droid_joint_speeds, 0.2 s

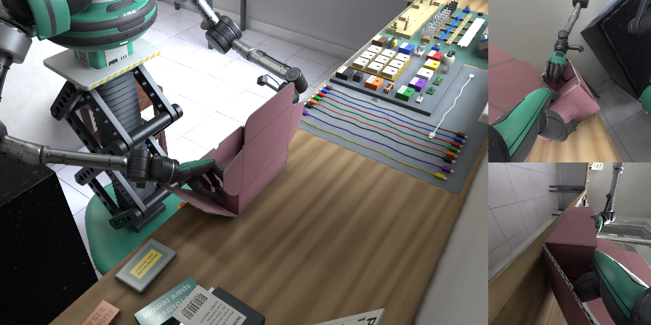R joints 23 51 -52 103 78 -12 -96, 498 -109 799, 81 12 -58, -8 99 10, 0, tips 15 36 124, 21 47 124, 4 49 125, -12 51 120, -28 49 109. L joints 23 27 -21 81 86 -76 -82, 457 113 783, 4 -33 -94, -1 94 -33, 6, tips 16 -37 122, 21 -58 124, 4 -60 124, -13 -60 121, -28 -67 110. Torso joints 278. Base. Camera 942 -649 1535, -43 61 -67, 81 59 2

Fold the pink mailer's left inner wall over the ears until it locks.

[0.00, 0.00, 0.00, 0.00, 0.00, 0.00, 0.00, 1.00, 0.000, -0.007, 0.006, 0.000, 0.004, 0.005, 0.000, 0.000, 0.000, 0.000, 0.000, 0.000, 0.000, 0.000, 0.000, 0.00, 0.02, 0.01, 0.05, 0.00, -0.02, 0.05, 1.00, -0.001, 0.027, 0.008, 0.001, -0.015, 0.006, 0.000, 0.000, 0.000, 0.000, 0.005, 0.001, -0.001, -0.007, 0.000, 0.000, 0.000, 0.000, 0.00]
